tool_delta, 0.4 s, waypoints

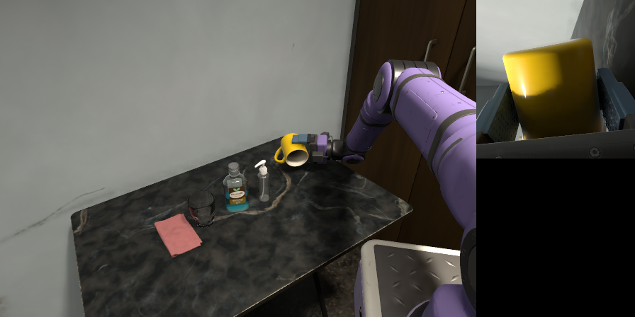R 162 567 928, -96 5 27, 10 98 17, 78. Camera 643, -4 54 84, 100 8 0

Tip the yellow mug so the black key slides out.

R487494498506497468490
